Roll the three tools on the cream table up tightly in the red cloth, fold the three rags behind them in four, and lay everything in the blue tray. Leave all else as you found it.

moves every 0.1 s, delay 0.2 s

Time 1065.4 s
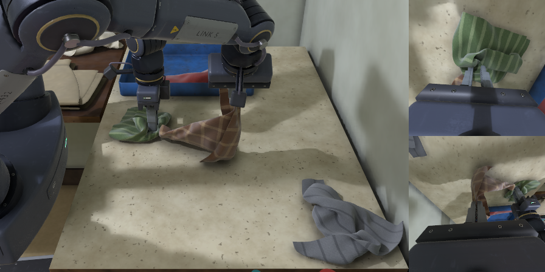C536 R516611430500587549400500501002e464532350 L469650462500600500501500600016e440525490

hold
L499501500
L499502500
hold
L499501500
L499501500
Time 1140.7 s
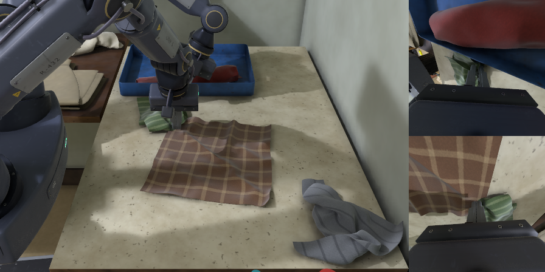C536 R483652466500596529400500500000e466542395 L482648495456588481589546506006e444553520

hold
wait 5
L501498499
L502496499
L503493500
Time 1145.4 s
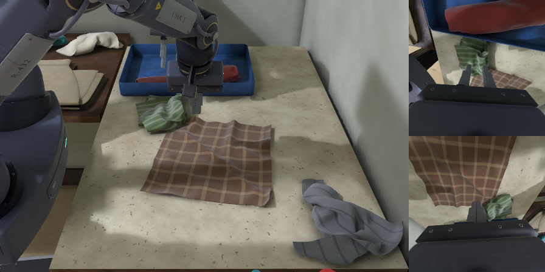C536 R497627445500596529400500501000e463530370 L479625492490598481599511506026e418528518

hold
R498502500499500500540
R496505501497500500500
R493511502494500500500
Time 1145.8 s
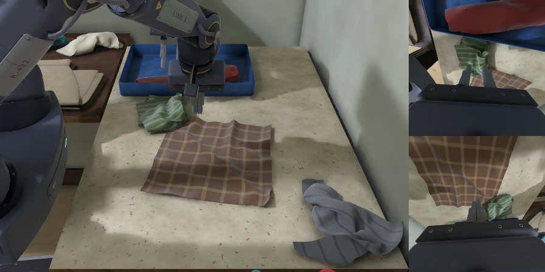C536 R497627445500596529400500501000e463530370 L479625492490598481599511506026e418528518

R490516504491500500500
R487521506488500500500
R486523508487500499500
R487524507488500499500
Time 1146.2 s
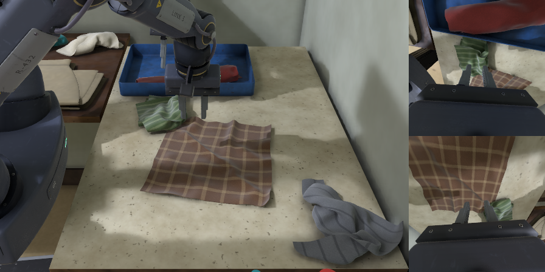C536 R493633447500599517400500501040e463531379 L479625492490598481599511506026e418528518

R489522505490500500500
R492521503492500500500
R495518502495500500500
R497517500
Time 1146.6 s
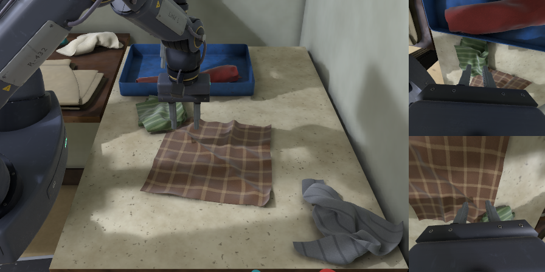C536 R489643449500600502400500501040e462536392 L479625492490598481599511506026e418528518

R498516499
R499514499
R499511499
R500508499
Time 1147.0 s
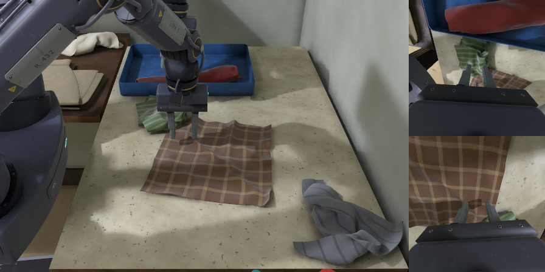C536 R488650450500600500400500501040e464540396 L479625492490598481599511506026e418528518

R499505499
hold
hold
hold
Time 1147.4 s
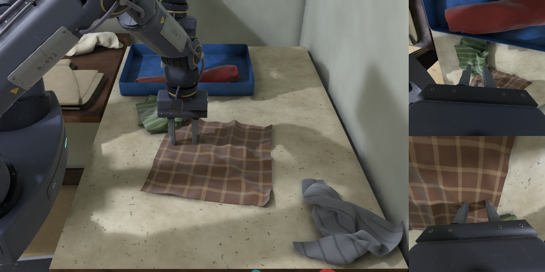C536 R488652450500600500400500501040e464541396 L479625492490598481599511506026e418528518

hold
R500500499
R500502499
R499503499
R499503499
R499503499
hold
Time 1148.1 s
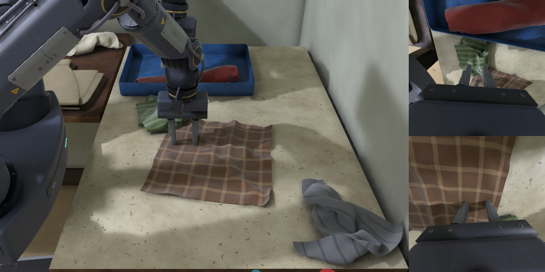C536 R488653450500600500400500501040e465541397 L479625492490598481599511506026e418528518

R499502499
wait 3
R498502498
R498502496
R497502493
R496502490
R495502487
